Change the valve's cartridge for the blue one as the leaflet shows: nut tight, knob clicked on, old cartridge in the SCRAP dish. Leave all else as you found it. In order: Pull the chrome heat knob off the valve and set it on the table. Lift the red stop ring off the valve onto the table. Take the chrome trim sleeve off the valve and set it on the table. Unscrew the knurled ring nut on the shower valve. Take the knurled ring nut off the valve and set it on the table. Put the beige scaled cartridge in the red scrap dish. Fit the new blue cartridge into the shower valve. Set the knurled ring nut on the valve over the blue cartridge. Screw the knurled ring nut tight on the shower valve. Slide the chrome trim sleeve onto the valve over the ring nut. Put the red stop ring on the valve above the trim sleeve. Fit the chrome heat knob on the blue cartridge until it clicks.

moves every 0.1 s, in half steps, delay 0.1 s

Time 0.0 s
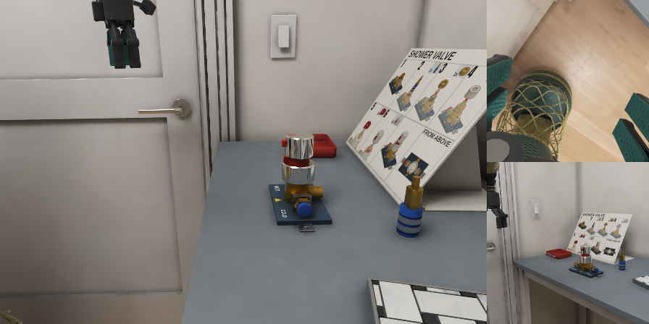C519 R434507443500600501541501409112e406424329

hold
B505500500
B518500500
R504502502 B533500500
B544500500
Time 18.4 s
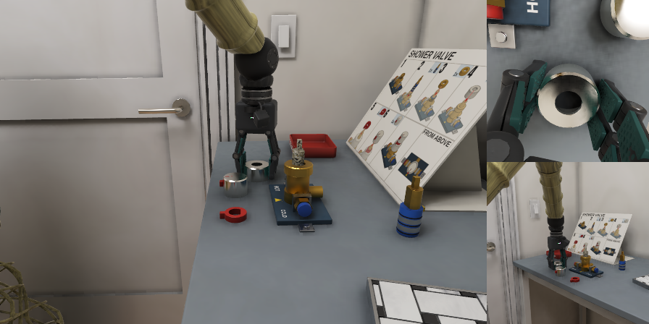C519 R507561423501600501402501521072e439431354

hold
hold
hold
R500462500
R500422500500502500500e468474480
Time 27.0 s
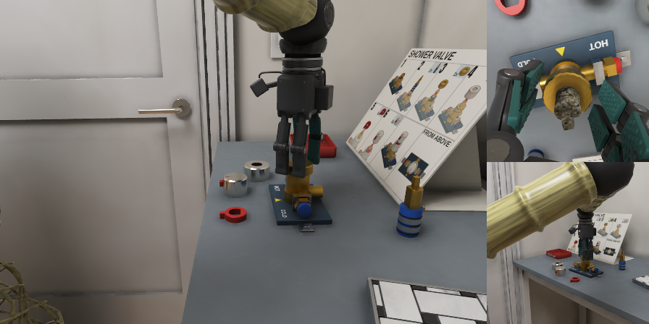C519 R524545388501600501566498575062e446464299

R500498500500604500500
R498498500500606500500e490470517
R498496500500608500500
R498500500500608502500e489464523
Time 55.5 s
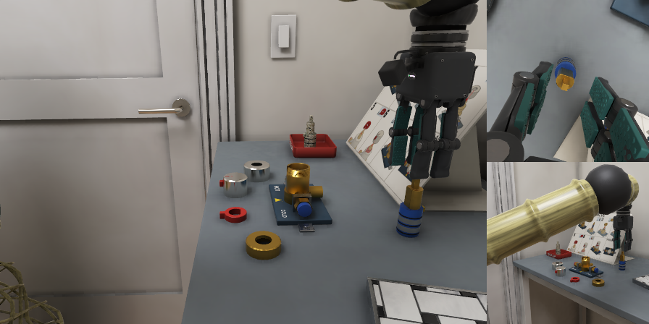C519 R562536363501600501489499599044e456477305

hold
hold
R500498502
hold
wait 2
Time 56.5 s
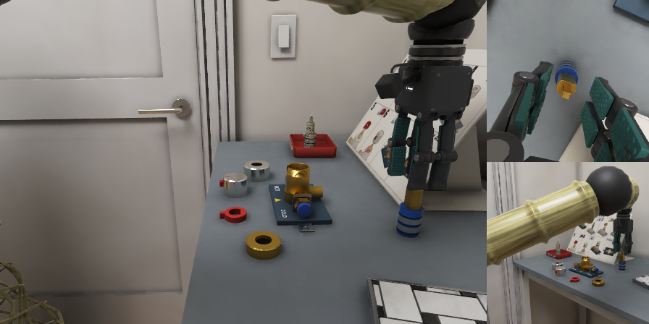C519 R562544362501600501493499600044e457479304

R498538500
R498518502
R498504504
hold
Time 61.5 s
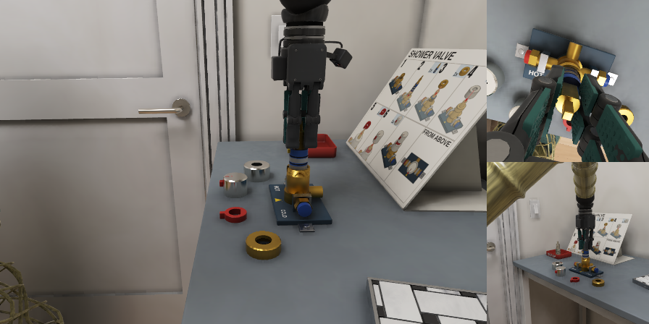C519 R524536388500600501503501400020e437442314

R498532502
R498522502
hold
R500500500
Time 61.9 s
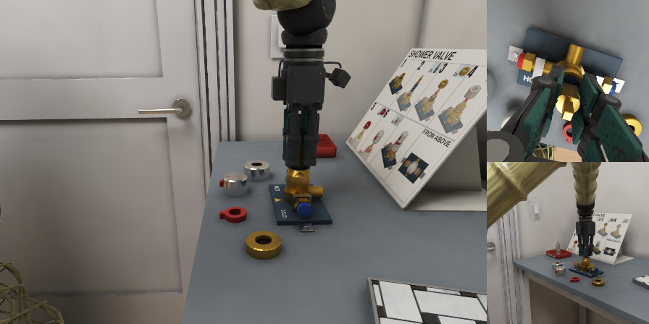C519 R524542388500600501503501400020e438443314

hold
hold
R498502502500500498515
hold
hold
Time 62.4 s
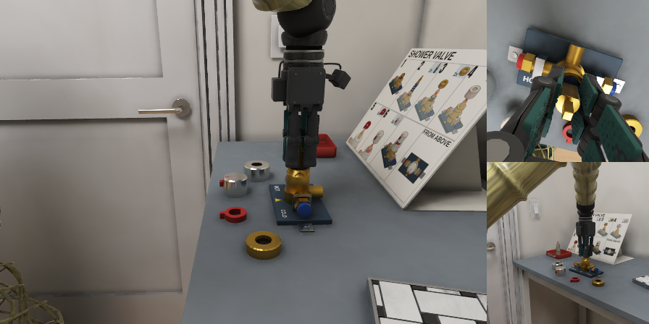C519 R524542388501600501503501400030e438443314

hold
R500490500
R500474500e496498496
R500454502e491494495
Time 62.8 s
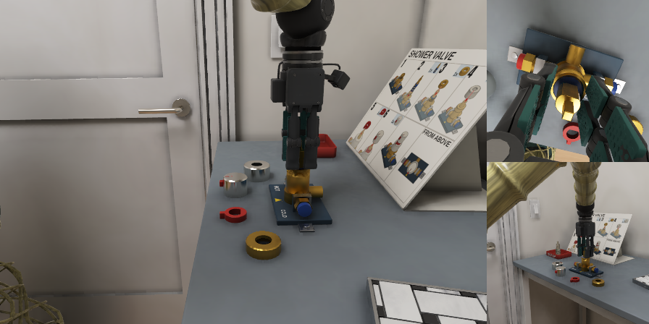C519 R524541388501600501503501400035e438443314

R500438502e484486496
R493436487500482500533e480492480
R482444466500448500500e478510449
R469464440500426500500e473530418
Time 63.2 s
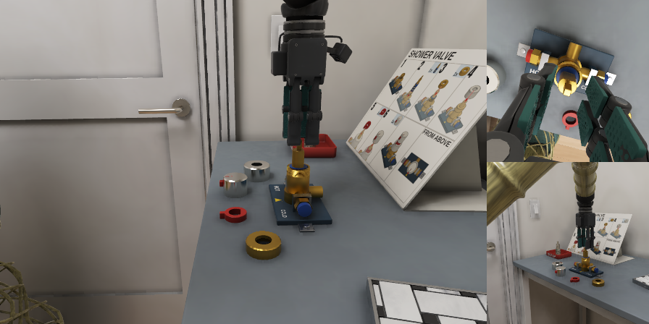C519 R523528386501600501513501401042e433442308

R460486423498422500500e469544402
R457498415498422500500e465554397
R457504415498420502500e463562397
R459512421498418502500e468570406
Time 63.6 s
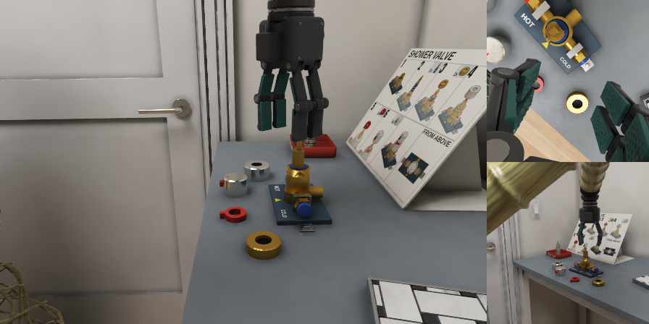C519 R514525370502600501566500425068e425453285

R464528429498416502500e475576417
R470546444498416500500e484578430
R478562461498416500500e494574447
R487576476498418502500e509584459
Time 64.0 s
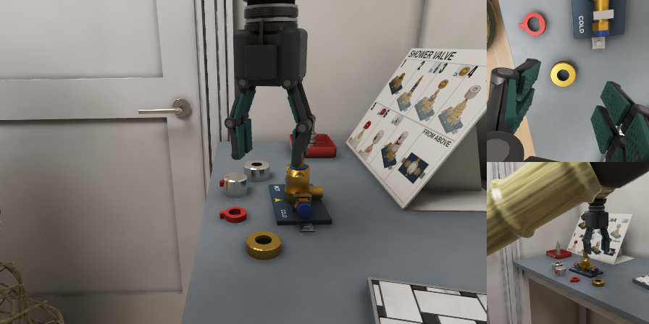C519 R507533356502600501598499479068e421470269

R493584489498424502500e520588470
R498578496500436500500e516564482
R498558500500454500500e509534491
R498532504500470500500e504516496
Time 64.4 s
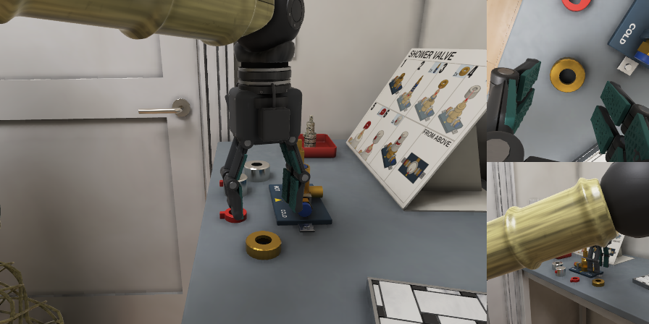C519 R506550353501600501595499531068e425484265

R498512504
hold
R498498502
hold
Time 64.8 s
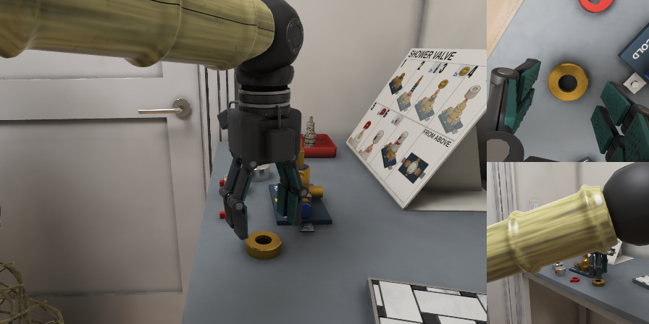C519 R506553353500600501592499540068e425485265

hold
R500526502
R500552502
R500548502
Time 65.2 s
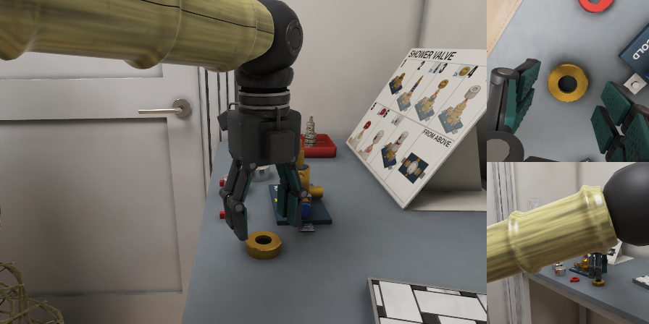C519 R506557353501600501592499539068e426486265

R500524502
R498506502
hold
hold
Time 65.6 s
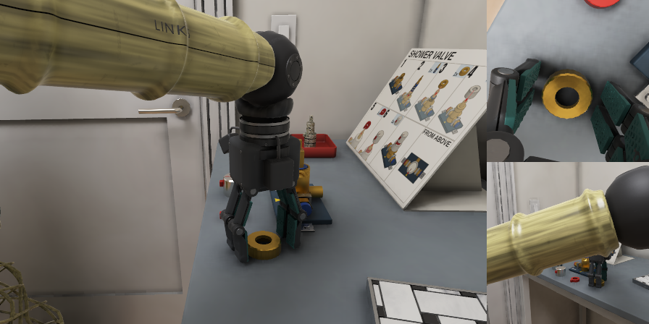C519 R506562353500600501592499539068e426487265

R500498500500500498471
hold
hold
hold
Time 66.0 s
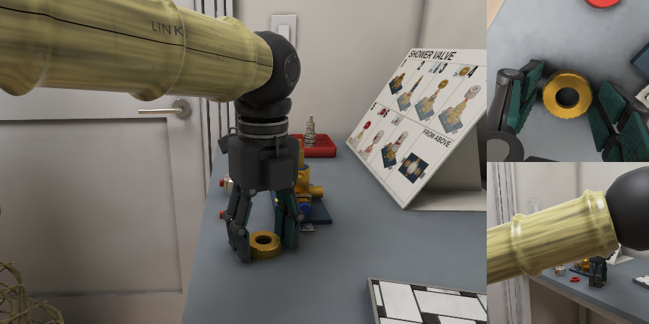C519 R506562353501600501592498539049e426487265

hold
hold
R500478500
R500454500500494500500e496494500
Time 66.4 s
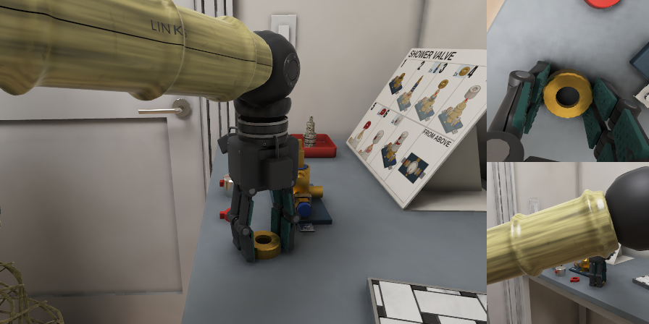C519 R506561353501600501592499539049e426486265

R500426502500468500500e494490499
R500410504498442500500e494480503
R501402506498428500500e497472510
R503404512498422502500e502466516
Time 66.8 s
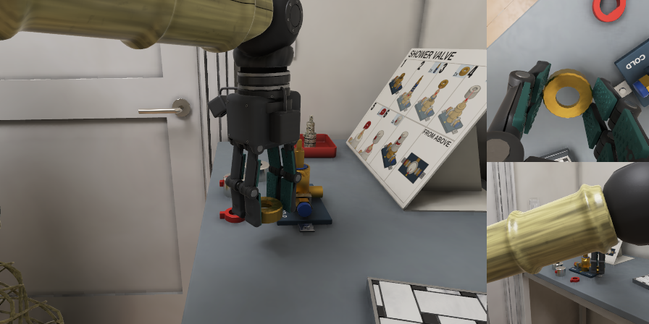C519 R506542354501600501571498570049e424483265

R511416525498416502500e513462528
R519432542500414500500
R529452560500416500500
R536470573500418500500
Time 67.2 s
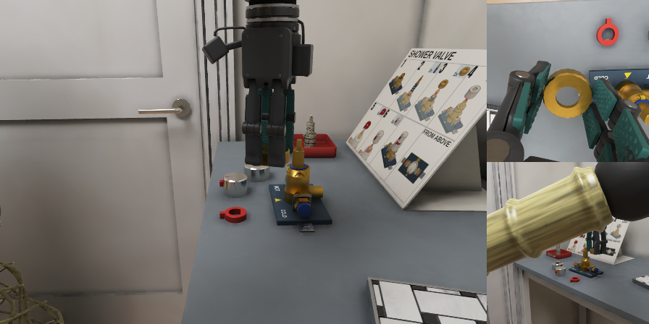C519 R510527362500600501516499599049e429474274

R541486585500420498500
R542496587500422498500e554476573
R542500587500426498500
R539506581502430498500
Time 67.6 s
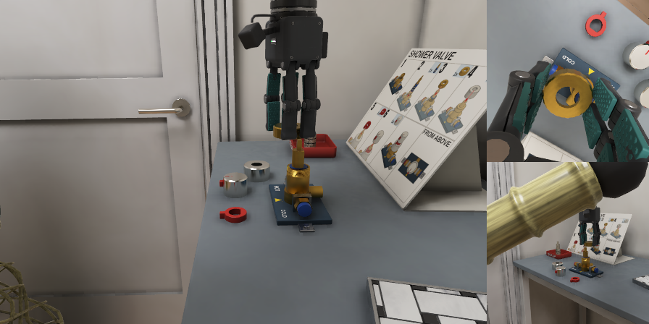C519 R520526380500600500458500591049e440466290

R526516555502442498500
R513524528502458498500
R503518508502476498500
R500506500500492500500
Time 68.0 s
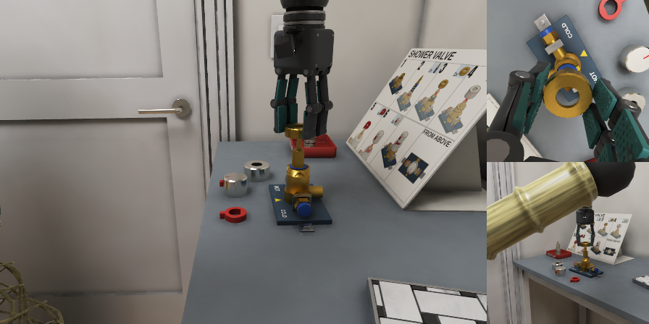C519 R524530388501600501431500572049e445467297

hold
hold
hold
hold
hold
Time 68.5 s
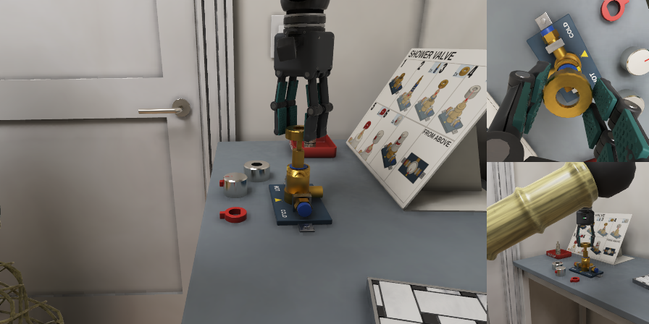C519 R524530388501600501431500572049e446467297

R498500500
hold
hold
hold
R500526500
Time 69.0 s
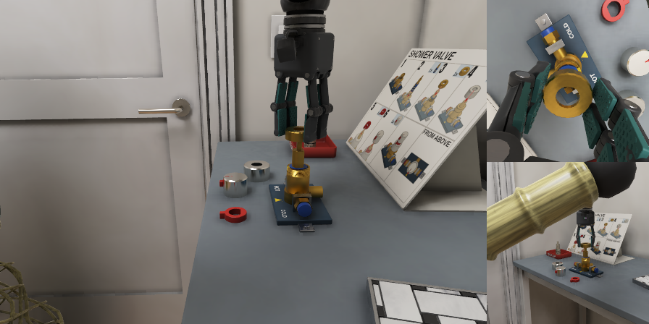C519 R524530388501600501431500572049e445467296

R498552500e509524493
R500548500
R500522502
R498506502
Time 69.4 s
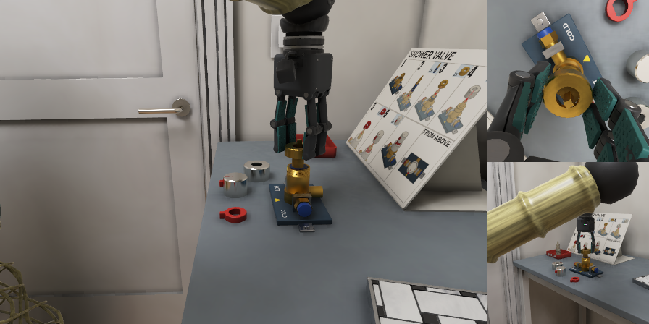C519 R524538388501600501431500572049e447470296

hold
hold
hold
hold
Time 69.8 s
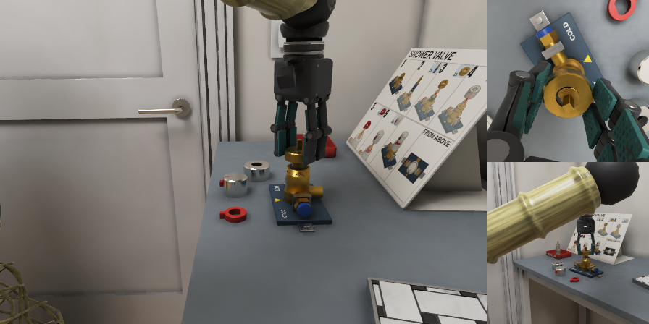C519 R524539388501600501431500572049e447471296

hold
R500498502
R498496504
R498496504
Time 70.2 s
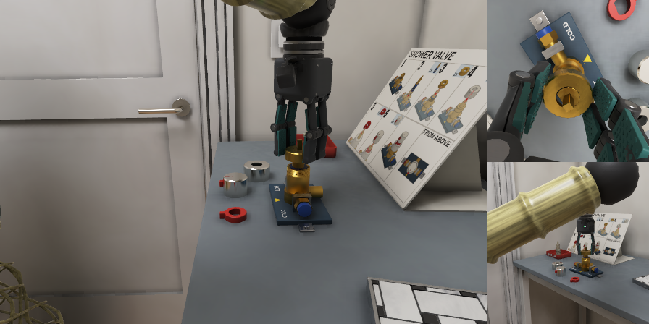C519 R524539388501600501431500572049e447471296

hold
hold
R500512500
R500524500
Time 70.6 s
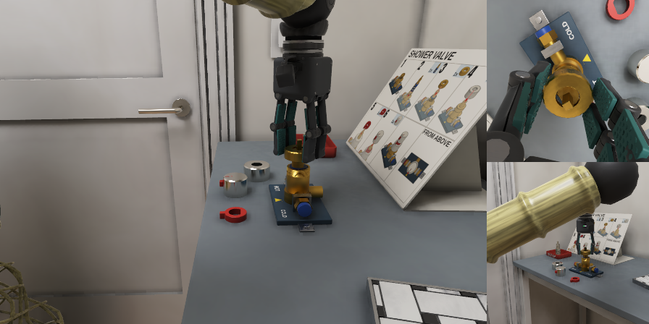C519 R524540388501600501431500572049e447471296

R500528500
R498520502
R498510502
hold
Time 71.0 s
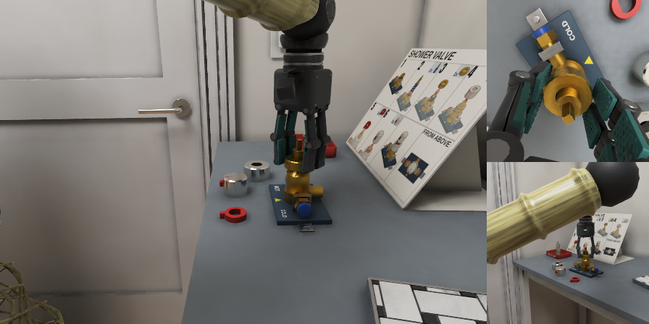C519 R524544388501600500431500572049e448472296

hold
R500500502500544500500
R500500502500588500500e495484506
R500500502500604500500
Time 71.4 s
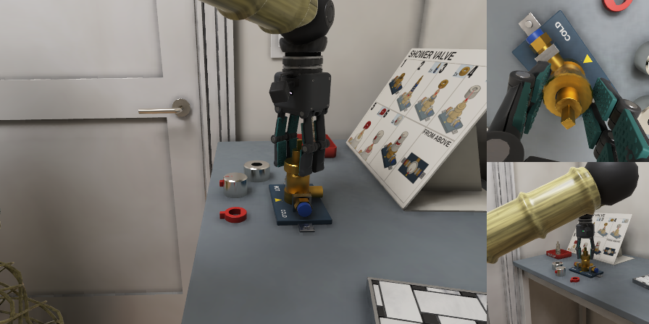C519 R524544388501600500457500590049e447470297

R500500502502604500500
R500500502502604500500e493476509
R500500500500604500500
R500500500502604500500e490474513
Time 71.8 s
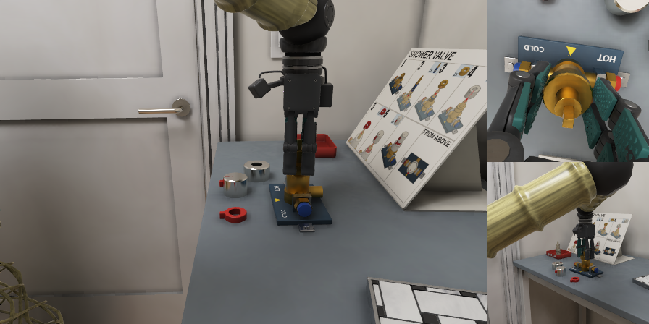C519 R524544388501600500533499594049e446464299

R500500502502604500500
R500500502500606500500e490470517
R500500502500608500500
R500500502500610500500e488464521
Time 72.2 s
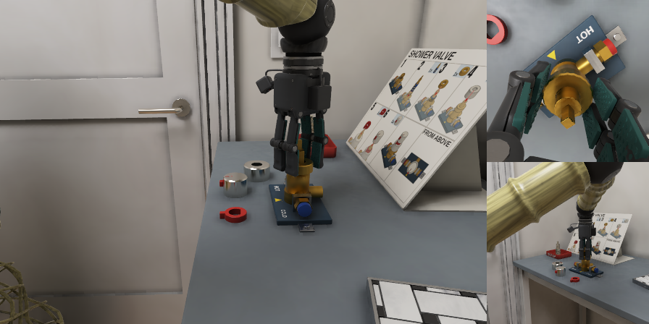C519 R524544388500600501591499542049e444457303

R500500500500610500500
R500500500500608500500e487460529
R500500500500610500500
R500500502500610500500e484456538
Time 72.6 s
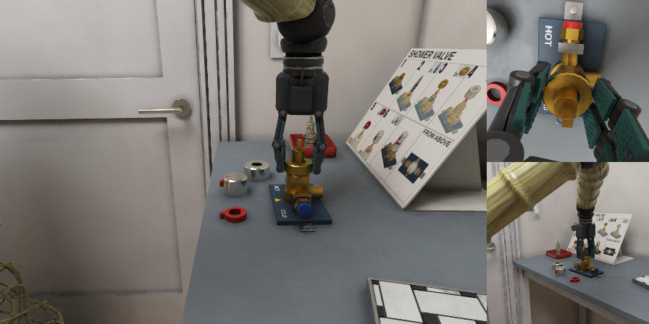C519 R524544388501600501592500461049e441448310

R500500502500610500500
R500500502500608500500e485454547
R500500502500608500500
R500500502500610500500e482454556
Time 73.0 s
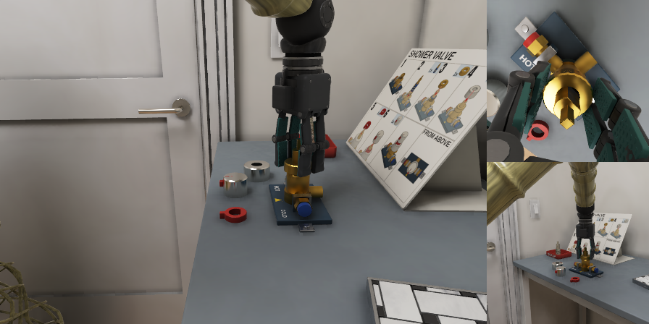C519 R524544388501600501534501406049e437438320

R500500502500610502500
R498500502500610502500
R498500502500610500500e480458570
R498500502500608500500
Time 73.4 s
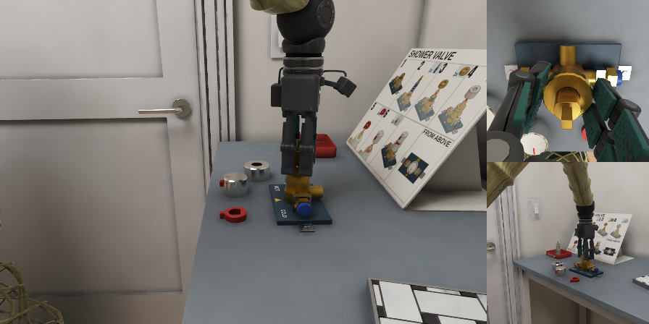C519 R524545388501600501454501411049e433429334

R498500502500608500500
R498500502500610500500e480468584
R498500502500610500500
R498500502500608500500e484478589
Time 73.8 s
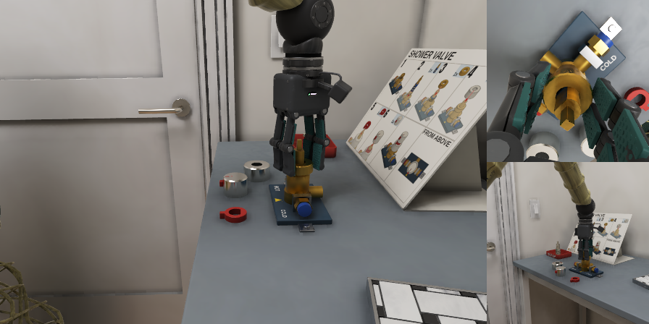C519 R524545388501600501403501474049e429422353

R500500502500608500500
R500500502500610502500e485488593
R500498502498610502500
R500498502498608502500e487500595
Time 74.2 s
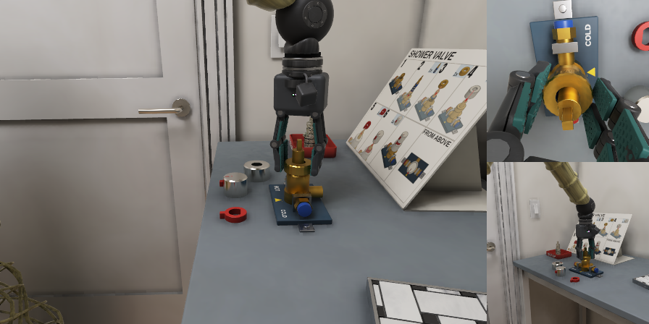C519 R524545388501600501416501554049e425419373

R500498502500608502514
R500500502500580500500
R500500502500536500500
R498500498500508502500
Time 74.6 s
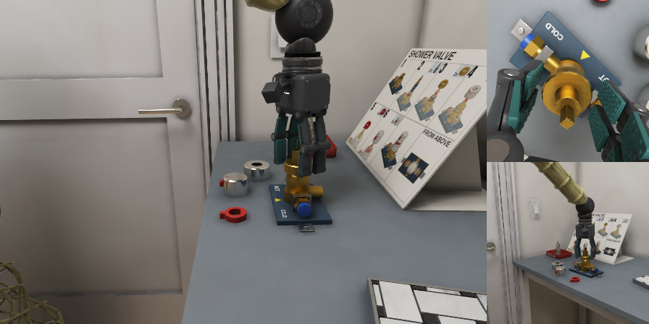C519 R524544389502600501458500591063e423420387

hold
hold
hold
hold
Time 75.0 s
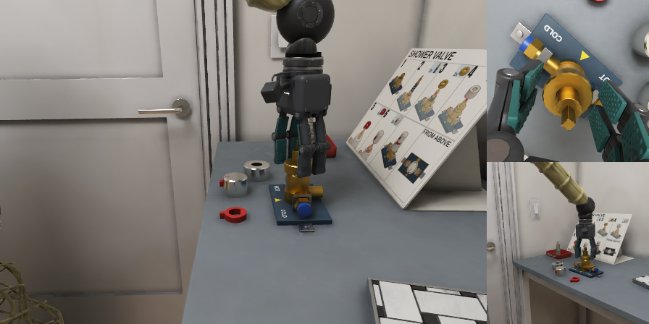C519 R524544388501600501458500591063e423420387

hold
hold
hold
R500502500
hold
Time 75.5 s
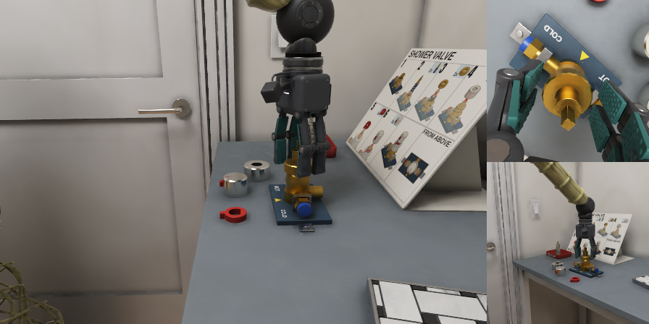C519 R524545388501600501458500591063e424420387

hold
hold
R498498500500454500500e503494458
R498498500500408500500
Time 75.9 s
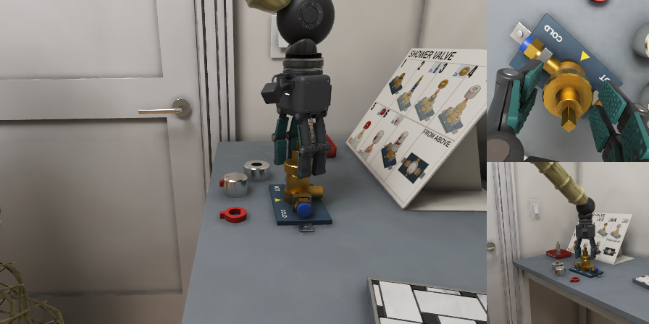C519 R524545389500600501446500584063e424420383

R500500498500392498500e511496405
R500500500500390498500
R500498502500390500500e517508405
R500498502500392500500
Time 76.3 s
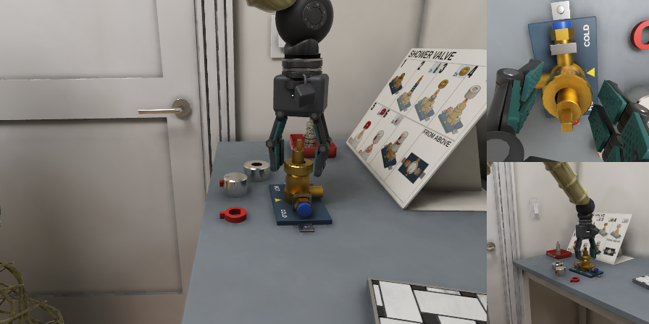C519 R524545388501600500401501517063e427420363

R500498500500392500500e519518407
R500500500500392500500
R500500500500390500500e520530410
R500500500500390500500
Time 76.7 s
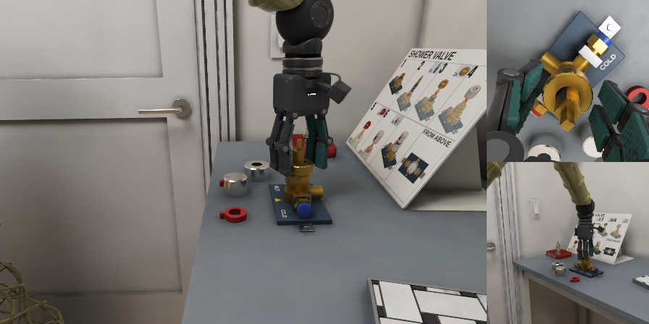C519 R524545388501600500421501439063e431425344

R500500500500392500500e519538418
R500500502500392500500
R500500502500390500500e520544428
R500498502500390500500
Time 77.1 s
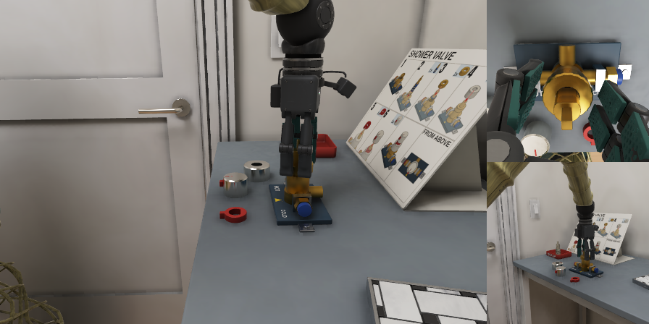C519 R524545388501600501491501400063e435433327

R498498500500392500500e519548436
R498500500500390500500
R498500500500390500500e518550448
R500500502500392500500
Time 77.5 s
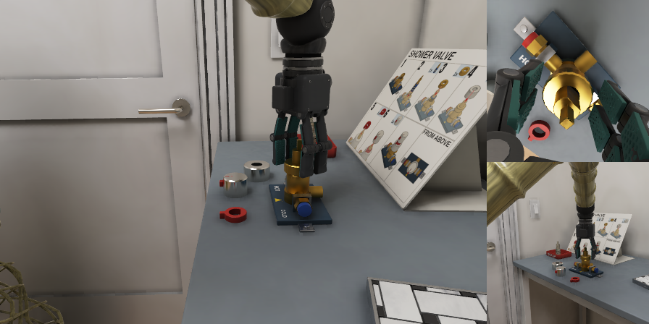C519 R524545388501600501568500426063e439444314

R500500502500392500500e517546458
R500500502500390500500
R498500500500390500500e514544463
R498500500500390500500
